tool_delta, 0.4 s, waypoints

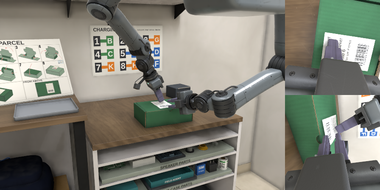R 129 309 1038, -52 28 81, -15 -96 23, 14. L 88 320 1152, 38 90 23, 34 9 -94, 0. Base. Camera 414, 0 25 97, 100 1 0

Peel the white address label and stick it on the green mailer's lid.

R424518469523511494500 L509545485490501495525 B500500500
